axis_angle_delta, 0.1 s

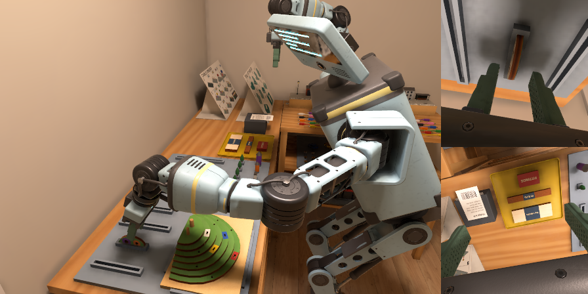R 352 -251 395, 0 0 -100, 0 100 0, 110. L 665 487 77, 37 1 -93, 3 100 2, 36. Base. Camera 288 1016 635, 21 -86 -46, -97 -23 -2

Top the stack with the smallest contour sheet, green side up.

right position: 0.0 0.0 0.0
left position: 0.3 0.0 -0.5; rotation: -0.56 0.58 0.59 2.5
base: 0.0 0.0 0.0
